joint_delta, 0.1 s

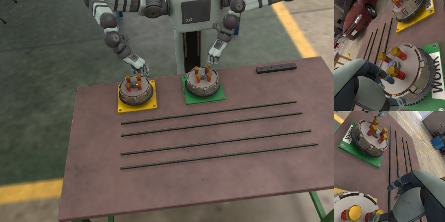R joints 160 67 28 110 49 -36 -101, 433 -302 159, -1 0 -100, 50 87 0, 35, tips 12 6 105, 12 72 106, 5 36 62, -9 34 55. L joints 119 39 79 136 56 8 -37, 384 45 123, 0 0 -100, -69 73 0, 17, tips 13 -17 104, 14 -58 105, 5 -36 63, -8 -34 55. Torso joints 663. Base. Camera 1398 -192 1052, -63 -1 -78, 9 99 -9

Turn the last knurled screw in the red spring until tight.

R503504497499503499495501t500500500i500500500m500500499r500500499 L494463497464496503501501t500500500i499498500m500500499r500501500 B500500500
